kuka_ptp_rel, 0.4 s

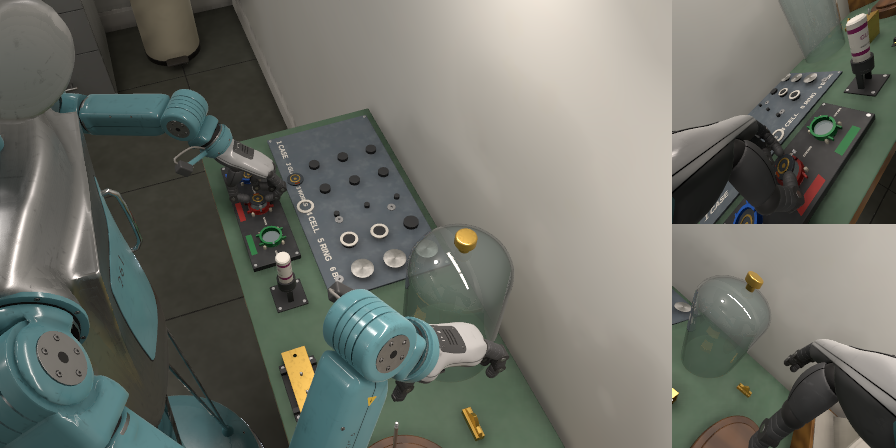R joints 36 32 -7 125 32 -109 24, 478 -284 218, 0 0 -100, 100 0 0, 96, tips 15 -12 123, 21 106 124, 4 106 125. L joints -10 44 -8 129 35 -61 17, 359 248 23, -4 -12 -99, -96 29 0, 16, tips 17 -25 106, 17 -68 108, 7 -44 68. Torso joints 324. Base. Camera 261 -584 955, 18 61 -77, 94 -33 -4

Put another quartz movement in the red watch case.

L: PTP_REL {A1 0.09, A2 -0.56, A3 -1.05, A4 -0.99, A5 -1.83, A6 0.75, A7 -0.80}
L: GRIP(14.1)
